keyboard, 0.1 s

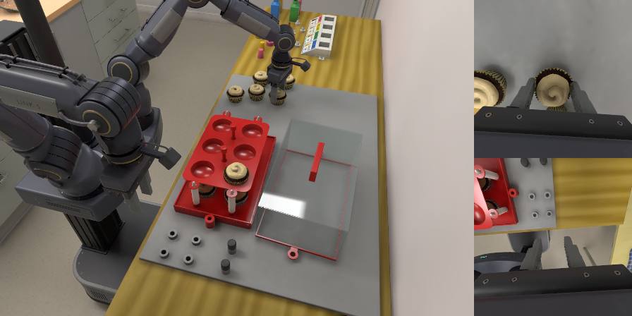R -185 537 405, 0 100 0, -26 0 -97, 36. L 153 756 1046, 0 100 0, -51 0 -86, 57. Base. Camera 800, 0 72 69, 100 0 0

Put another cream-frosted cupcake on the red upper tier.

L> a1 r5 s1 x1
